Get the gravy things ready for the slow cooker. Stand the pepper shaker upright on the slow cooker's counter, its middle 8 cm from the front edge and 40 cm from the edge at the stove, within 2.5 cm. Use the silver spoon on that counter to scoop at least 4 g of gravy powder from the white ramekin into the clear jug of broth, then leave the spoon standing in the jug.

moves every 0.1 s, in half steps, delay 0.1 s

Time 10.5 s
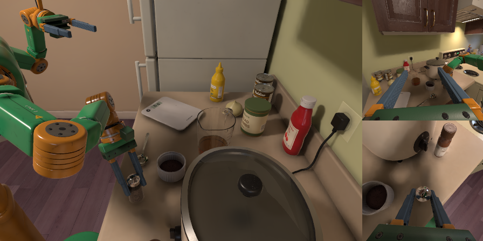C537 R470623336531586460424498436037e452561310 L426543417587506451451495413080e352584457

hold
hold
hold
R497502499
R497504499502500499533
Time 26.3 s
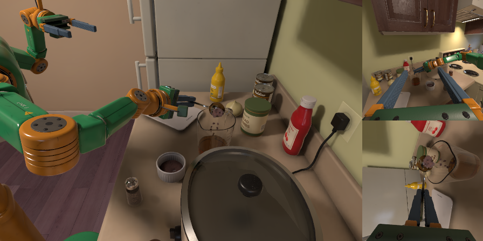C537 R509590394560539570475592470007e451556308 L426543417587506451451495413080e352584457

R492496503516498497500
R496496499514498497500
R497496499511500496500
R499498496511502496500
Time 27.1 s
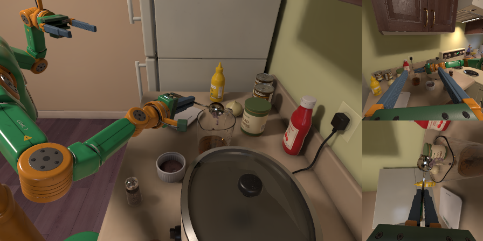C537 R509589394559522577479597489007e446569305 L426543417587506451451495413080e351584458

R497494492532500494500
R499494490532500494500
R497496492523500494500
R497498497514500497500
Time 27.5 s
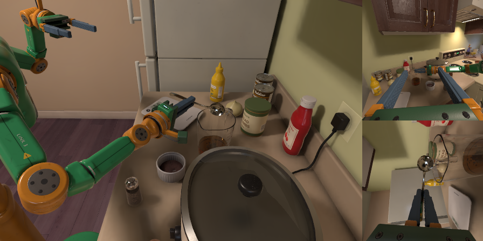C537 R509588393559504580482598508007e440581306 L426543417587506451451495413080e351584458

hold
hold
hold
hold
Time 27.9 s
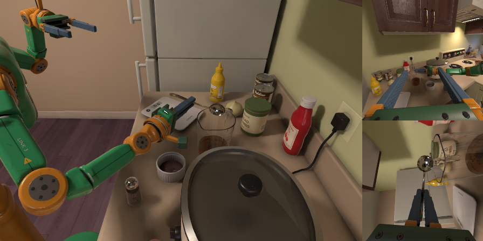C537 R509588393559499581483598514007e438584307 L426543417587506451451495413080e351584458

R496498501
R497496505
hold
hold
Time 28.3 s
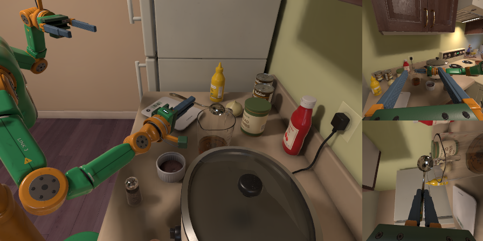C537 R509588393559499581483598514007e438584307 L426543417587506451451495413080e351584457

hold
R492492494498502507500
R484486491496504514500
R478480484495504523500e497470473
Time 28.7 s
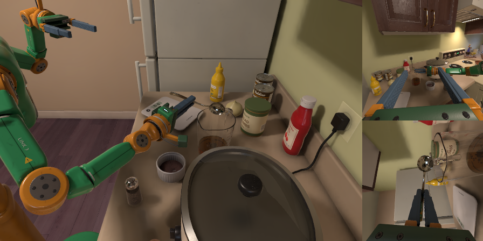C537 R509587393560501580481597513007e438584307 L426543417587506451451495413080e351584457

R472474480493506530500
R470472480491506535500
R470474480491506535500e506456479
R472476480491506535500e506462485
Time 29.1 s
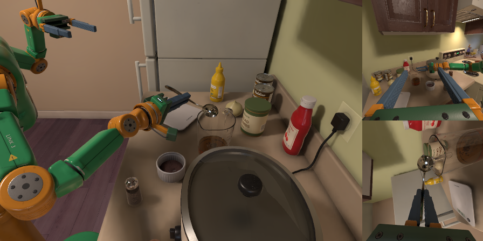C537 R504583389561518577462592509007e438576301 L426543417587506451451495413080e351584457

R474478479493508536500e507460489
R477480480493508536500e511458494
R479486482491506537500
R482492483491506535500
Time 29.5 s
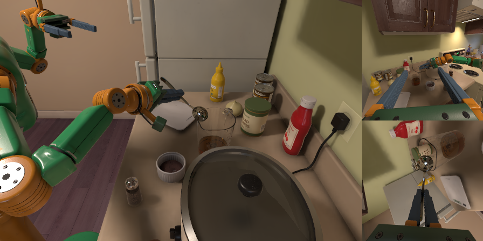C537 R498579385557538573440579506007e439567298 L426543417587506451451495413080e351584457

R484498484491508535500
R485504486491508535500
R487510485491508537500
R489520487491506537500
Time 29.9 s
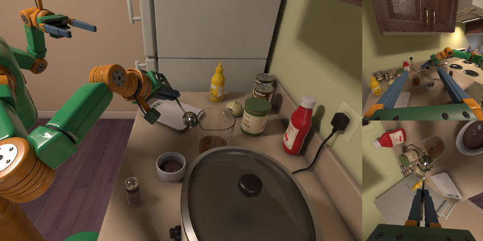C537 R495579382548557567421561504007e443559299 L426543417587506451451495413080e351584457

R492528488491506535500
R495536491491508535500
R495542491491508535500
R497548492491508535500
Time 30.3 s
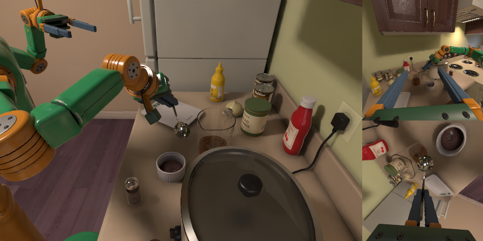C537 R493584380534572560408539505007e445548301 L426543417587506451451495413080e351584457

R497554492491508535500
R500558494490508533500
R500556494490506533500
R498546494492506528500
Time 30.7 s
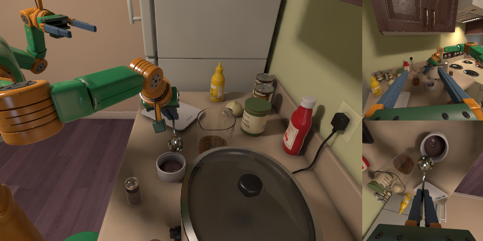C537 R493595378516583554401514508007e449540308 L426543417587506451452495413080e351584457

R496532495496504518500
R495516497497502509500
hold
hold
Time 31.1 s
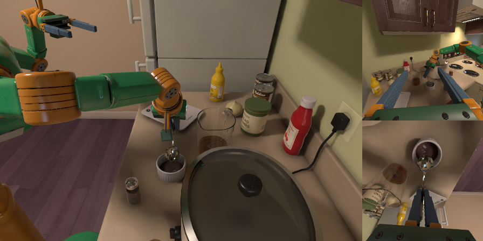C537 R493603378505586550401499511007e453539314 L427543417587506451452495413080e351584457

hold
R491494492503500495500
R480488485506500492500
R464482474511500488500
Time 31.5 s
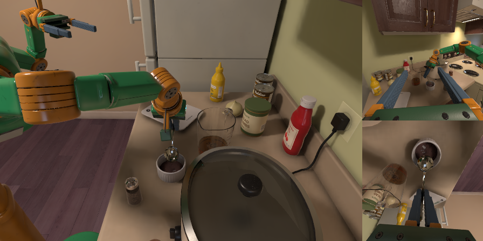C537 R493602377506586551401500511007e452540313 L426543417587506451451495413080e351584457

R454478469514500485500
R457480479513498487500
R471488489508498491500
R490500501500498500500
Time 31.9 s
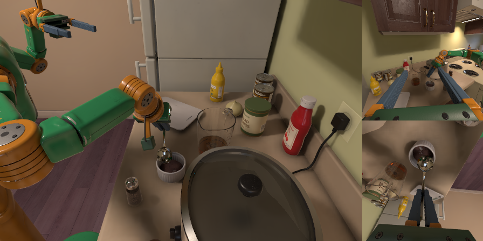C537 R486598372514580558401510511007e444556300 L426543416587506451451495413080e351584457

R510508509496500506500
R525512513491502510500e530386534
R533516516487502513500
R532516521487502513500
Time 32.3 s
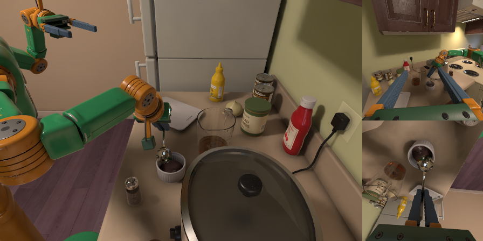C537 R487600373512582556401507511007e446548302 L427543417587506451452495413080e351584457

R526512521491500510500
R516508516496500506500
R505504509499500503500
hold
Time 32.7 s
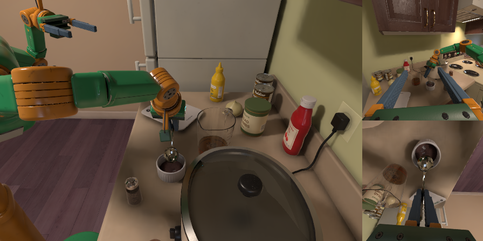C537 R493603377505586550401499511007e453538315 L427543417587506451452495413080e351584457

R496498499
hold
R490494495501500497500
R477486482507500489500
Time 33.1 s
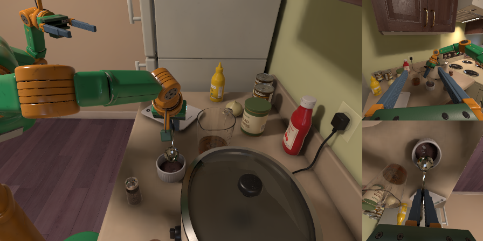C537 R493603378505586551401499511007e453538315 L426543417587506451451495413080e351584457

R464480474512500485500
R458480474513500487500e458582425
R459484480511498490500e463636447
R473488488508498491500e476644485
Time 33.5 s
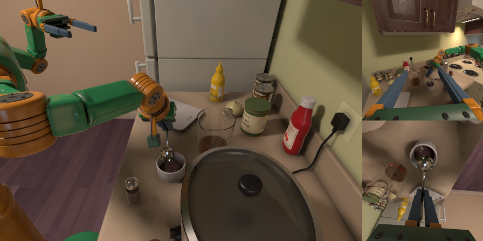C537 R488600373512582556401507511007e446547302 L426543417587506451451495413080e351584457

R492498501501500497500e499568509
R510508509494502506500e519502519
R519512513492502509500e527488525
R527514518491502511500
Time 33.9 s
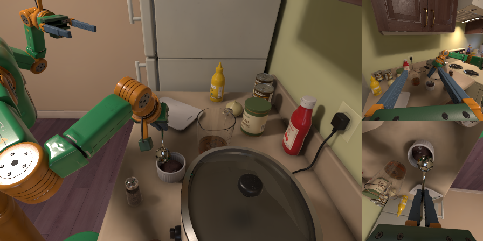C537 R486599373514581558401509511007e445563302 L427543417587506451451495413080e351584458

R534518525488500515500
R518528523501498510500
R498540513520498502500
R487542500525500498500
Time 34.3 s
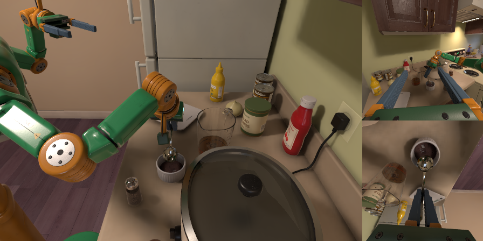C537 R492603377505584555401500510007e452569313 L427543417587506451452495413080e351584458

R485534494518502496500
R487526494504500499500
R490520495492500501500
R492514494484500503500
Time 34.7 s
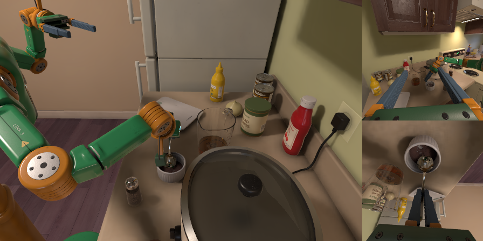C537 R490611377507576565401500510007e447571306 L426543416587506451451495413080e351584458

R494512487480500503500
R497512484479500505500
R503512484479500505500
R507512489478498503500
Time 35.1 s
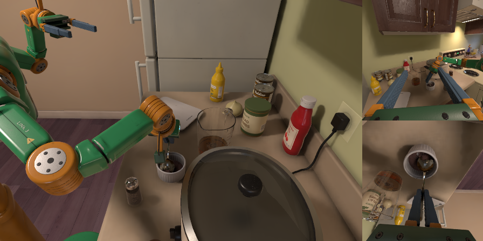C537 R490614375505584554401499511007e448571309 L426543417587506451451495413080e351584458

R508514497478496503500
R503516508473490503500
R497518516469486502500
R494518519467482503500
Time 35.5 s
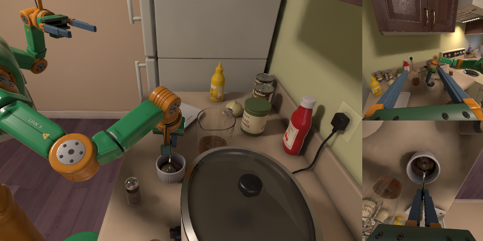C537 R491617374500592538400497507007e453573318 L426543417587506451452495413080e351584458

R493518517467480503500
R492516513466480501500
R489512512468482498500
R485510511468482498500
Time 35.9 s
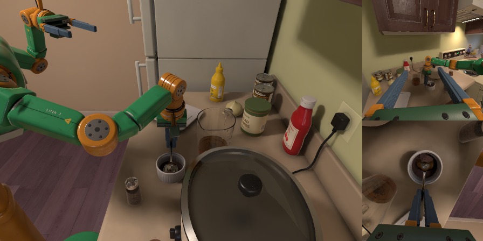C537 R491621377494599514400495494007e458572333 L427543417587506451452495413080e351584458

R484512508468480498500
R485512505467480496500
R487512504467480496500
R486514503466482494500
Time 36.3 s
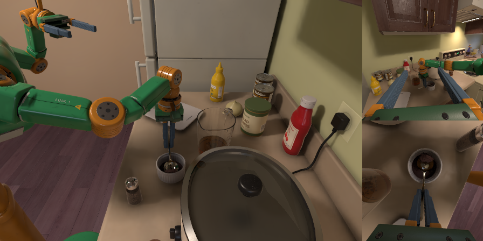C537 R488623379496599489402494482007e458570346 L426543417587506451452495413080e351584458

R485514501468484492500
R487514498467484490500
R489510497467484490500
R494492500472482492500
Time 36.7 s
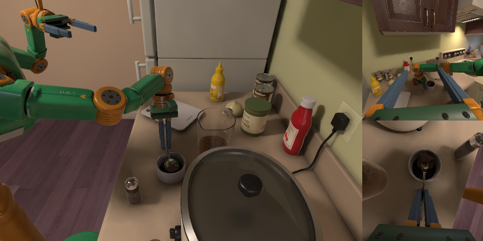C537 R486626380504594465404493471007e456570357 L426543417587506451452495413080e351584458

R497464503479476494500e494478527
R503436508490472495500e511460503
R506418511497468499500e518444490
R510410511501466502500e516436490
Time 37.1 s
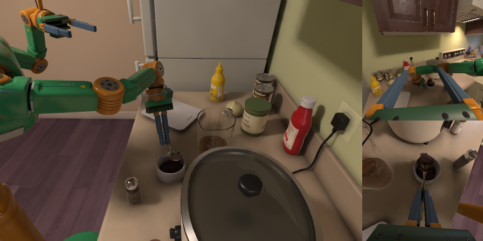C537 R486620381516587453410493457007e455566363 L426543417587506451451495413080e351584458

R515412512501464502500e511436494
R524424515500462500500e504440499 Le502502499
R534440520500462500500e497448503
R546460525500462500500e491460511
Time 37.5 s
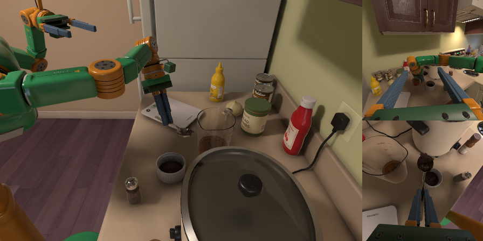C537 R490602384527587459425493435007e457553360 L426543417587506451451495413080e351584457

R553476526499460498500e491476516
R559488526501460497500
R561496526501462497500
R551500521501470497500
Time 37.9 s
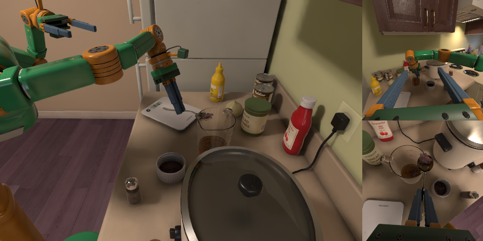C537 R501596390536587467445492417007e456547363 L426543417587506451451495413080e351584457

R536502513501480497500
R517500507501490497500
R504500501
hold
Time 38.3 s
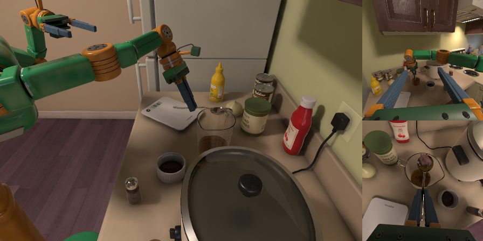C537 R509596393541587474459493409007e453548368 L426543417587506451452495413080e351584457

hold
hold
hold
hold
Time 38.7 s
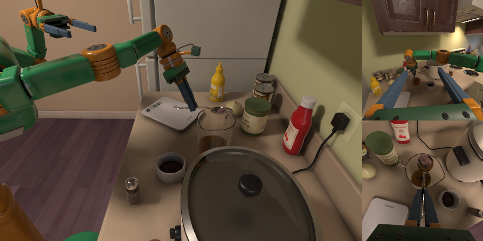C537 R509596393542587474459493409007e453548368 L426543417587506451451495413080e351584457

R496502493
hold
hold
hold
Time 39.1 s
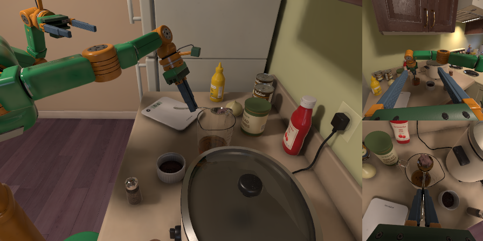C537 R509597393542587474459493409007e454548367 L426543417587506451451495413080e351584457

hold
R496498499509500497500
R496496499520498496500
R496494499530498496500
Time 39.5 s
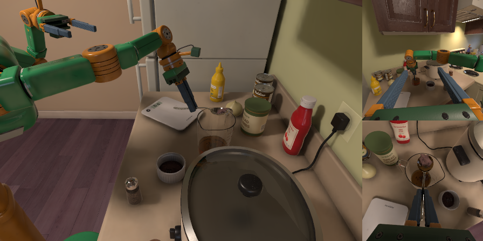C537 R509597393542587476459495409007e455548365 L426543417587506451451495413080e351584457

R496494499537498496500
R496492501538498494500
R497492503538498494500
R495492504540498493500
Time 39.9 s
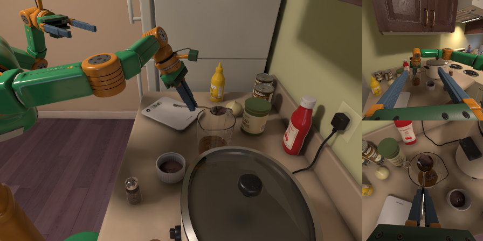C537 R509595394547588498461519410007e460548348 L426543417587506451451495413080e351584457

R495492504540498493500
R496490501538498494500
R496490501538498494500
R496492501538496494500
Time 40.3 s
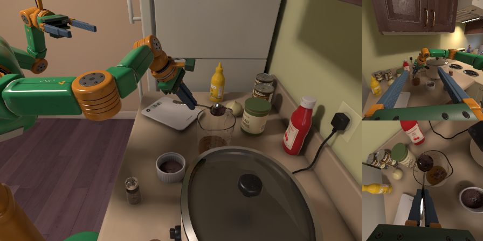C537 R509594394551583523464546419007e461551333 L426543417587506451451495413080e351584457

R496492501538496494500
R496490499538498494500
R496490499540498493500
R496492499540498493500
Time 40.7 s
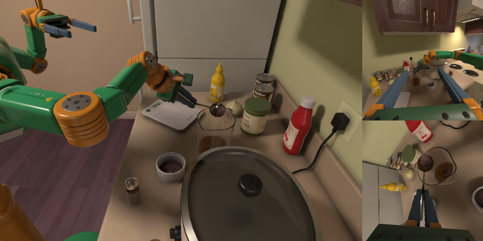C537 R509592395554570546468568434007e458555320 L426543417587506451451495413080e351584457

R496492499538498494500
R495492497538498494500
R495492497538498494500
R493492498539496491500
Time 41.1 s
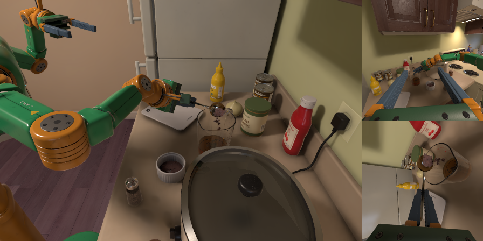C537 R509591395557551564472585456007e453557310 L426543417587506451451495413080e351584457

R491494499537496492500
R488496502528496497500
R492496503518496498500
R496498501516498497500
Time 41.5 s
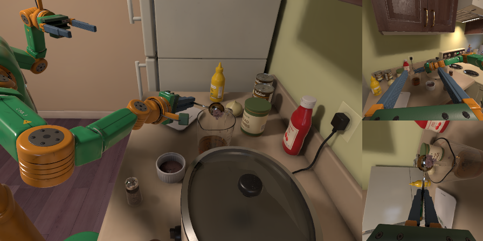C537 R509589394558530576478595479007e449560306 L426543417587506451451495413080e351584457

R499498496515500495500
R500496494516502497500
R498494494521502495500
R498494494530500494500
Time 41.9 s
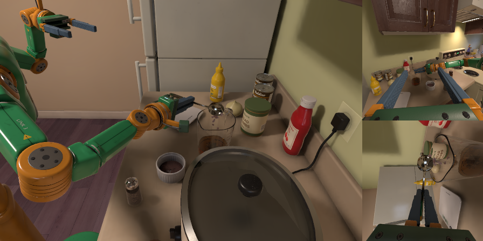C537 R509589394557521579480597489007e446569305 L426543417587506451451495413080e351584457

R499494490532500494500
R497496492528500495500
R496498495520502496500
hold
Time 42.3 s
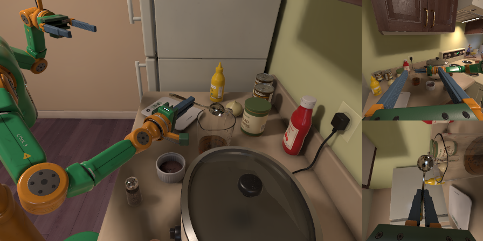C537 R509588393557502582483598509007e440582306 L426543417587506451451495413080e351584457

hold
hold
hold
R498498501
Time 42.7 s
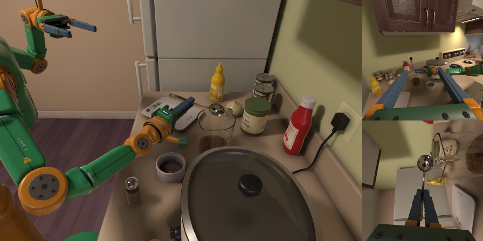C537 R509588393558498582484598513007e438584307 L426543417587506451451495413080e351584457

R497496505
hold
hold
hold
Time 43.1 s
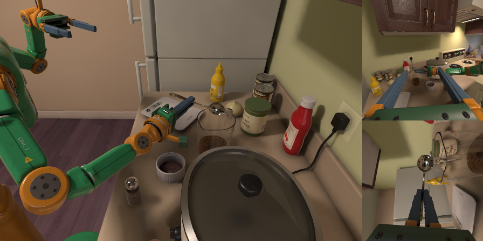C537 R509588394558499582484598513007e439584307 L426543417587506451451495413080e351584457

R499492498500500506500
R499486498497502516500
R499478498494504525500
R499474496494506532500e521452487
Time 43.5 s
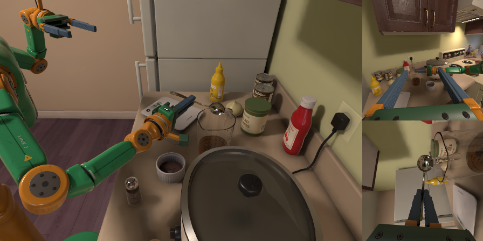C537 R509587393558502581479597512007e440581306 L426543417587506451451495413080e351584457

R499472496492506534500e520452491
R499476498492506534500e523456499
R501476497493506536500e525456506
R505476496493508536500
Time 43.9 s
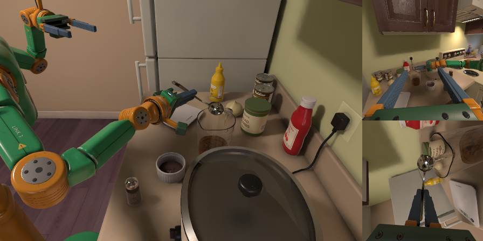C537 R509582393559521578457590508007e444571304 L426543417587506451451495413080e351584457

R504478494491508537500
R500480494493506536500
R497482492493506536500
R495482491493506536500
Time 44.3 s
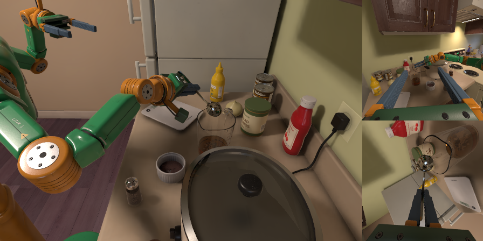C537 R510578392554541574434575506007e449566307 L426543417587506451451495413080e351584457

R494486489491506537500
R492490488491508537500
R489492485491508537500
R484494482491508537500
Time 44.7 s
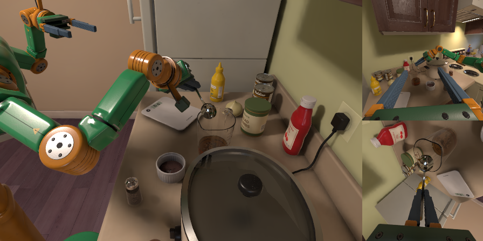C537 R509575390543558569417555505007e454565314 L426543417587506451452495413080e351584457

R481498481491506537500
R478504480493506536500
R475516477493506536500
R472530473491506537500
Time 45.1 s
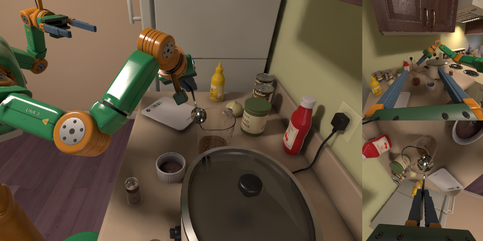C537 R506574386528572563405531507007e457561320 L426543417587506451451495413080e351584457

R468552473492506532500
R463572477494504525500
R461586477496504518500
R463586479496502514500
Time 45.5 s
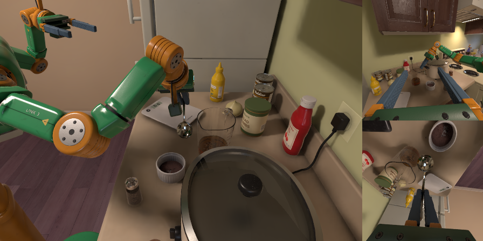C537 R500584381513580559401509510007e456563319 L426543417587506451451495413080e351584457

R468572481497500509500e480506467
R475554487496500508500
R483528493
hold
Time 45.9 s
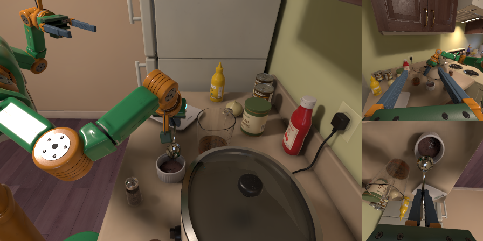C537 R494600377508582557401502511007e452565311 L426543417587506451451495413080e351584457

hold
hold
R497502499506500498500
R496504495511500496500
